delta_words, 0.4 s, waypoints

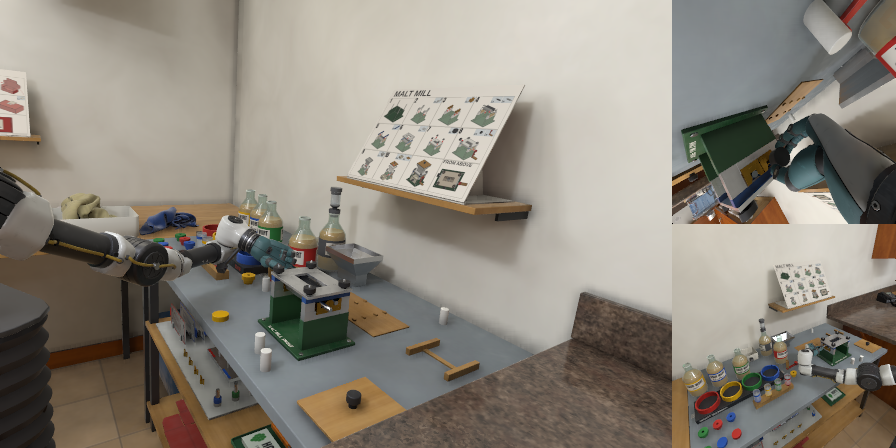R -90 365 1024, 57 3 -82, 70 50 50, 21, tips 16 28 124, 24 64 126, 6 64 125, -10 43 56, -22 41 51. Base. Camera 471, 2 22 98, 100 -8 0

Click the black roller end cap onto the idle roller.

R right 6 near 9 tipaway 0 close 15t502521494i498488496m500492497r500499500l500500500 B500500500
